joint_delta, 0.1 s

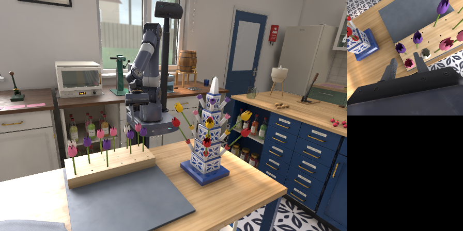R joints 44 4 122 43 29 -65, 369 -200 204, 59 -12 -80, -21 -98 -1, 45. Torso joints 584. Base. Camera 1230 -529 553, -81 49 -34, 50 86 5

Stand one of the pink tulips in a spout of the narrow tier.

R502503503505494494500 B500500500
